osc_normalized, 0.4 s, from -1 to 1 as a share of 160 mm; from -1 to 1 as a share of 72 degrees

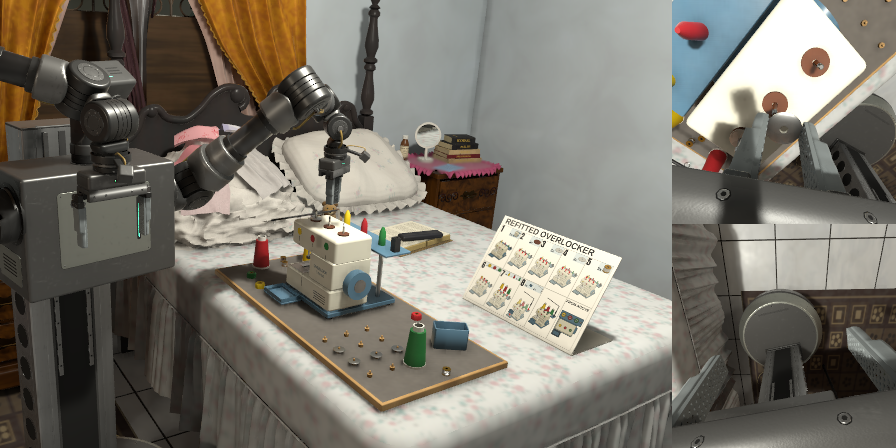R 371 -110 1119, 0 0 -100, 0 -100 0, 110. L 200 655 1025, 1 -1 -100, 31 -95 1, 30. Base. Camera 1430 -672 1529, -64 70 -30, 72 69 7

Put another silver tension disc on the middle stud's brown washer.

[0.000, 0.000, 0.000, 0.000, 0.000, 0.000, -1.00, -0.051, 0.024, -0.019, 0.000, 0.000, 0.000, 1.00, 0.000, 0.000, 0.000]
